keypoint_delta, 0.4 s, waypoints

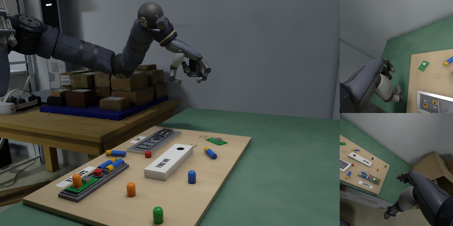R -315 -11 523, 0 100 0, 83 0 -56, 96, tips 15 -12 123, 21 106 124, 4 106 125, -13 107 122, -28 104 102. L 53 126 842, -1 100 0, -99 -1 -15, 26, tips 16 -18 106, 16 -76 108, 6 -43 74, -10 -40 66, -21 -39 60. Camera 286, -1 24 97, 100 3 0

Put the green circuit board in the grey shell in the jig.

R500500500500500500500500500 L563571416505499481499499522t500500500i500500500m500500500r500500500l501500500
